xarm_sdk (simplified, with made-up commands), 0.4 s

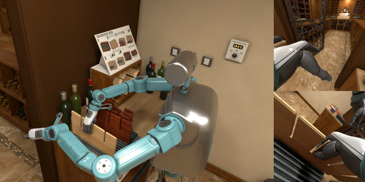R 520 127 153, -1 -7 -100, 18 98 -7, 4, tips 15 37 124, 21 56 126, 5 56 125. L 669 360 254, 41 -52 -75, -80 -60 -3, 96, tips 16 9 124, 21 -100 126, 4 -103 126. Base. Camera -20 944 1053, 27 -81 -52, -92 -37 10
right.set_servo_cartesian([520.1, 126.8, 153.2, -176.1, -0.1, 169.8])
right.set_gripper_position(33)
right.move_thumb(15.4, 37.3, 124.3)
right.move_index(20.7, 55.8, 125.5)
right.move_middle(4.6, 56.3, 124.7)
left.set_servo_cartesian([669.1, 360.3, 253.9, -177.7, -41.4, -54.9])
left.set_gripper_position(846)
left.move_thumb(15.6, 8.9, 123.7)
left.move_index(20.7, -100.1, 126.0)
left.move_middle(4.4, -103.2, 125.8)
base.move(0.0, 0.0, 0.0)

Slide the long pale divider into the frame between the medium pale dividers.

right.set_servo_cartesian([521.8, 127.5, 228.7, -176.2, -0.1, 169.8])
right.set_gripper_position(0)
right.move_thumb(17.3, 56.4, 117.2)
right.move_index(20.1, 42.4, 119.8)
right.move_middle(4.8, 50.3, 122.0)
left.set_servo_cartesian([669.0, 360.4, 254.5, -177.7, -41.5, -54.9])
left.set_gripper_position(850)
left.move_thumb(15.4, 9.7, 124.3)
left.move_index(20.8, -101.8, 125.4)
left.move_middle(4.5, -103.0, 125.8)
